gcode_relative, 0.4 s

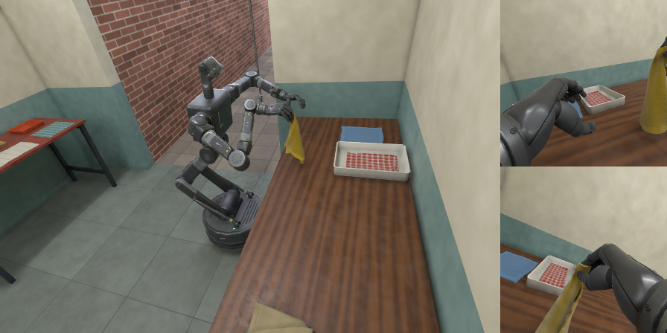R 523 -64 320, 62 23 -75, 78 -10 62, 0, tips 19 47 122, 20 59 127, 4 51 124, -12 48 122, -28 51 109. L 503 226 230, 42 -63 -65, -83 3 -56, 58, tips 15 -10 124, 21 -84 125, 4 -83 125, -13 -84 121, -27 -86 109. Base. Camera 829 -1388 986, -33 74 -58, 94 31 -13

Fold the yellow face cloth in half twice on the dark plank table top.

T1 G91 G1 X0.7 Y-2.9 Z13.3 A-2.5 B1.8 C2.6 S0.0
T2 G91 G1 X-7.1 Y4.3 Z-16.7 A-3.5 B-0.8 C-0.9 S58.8
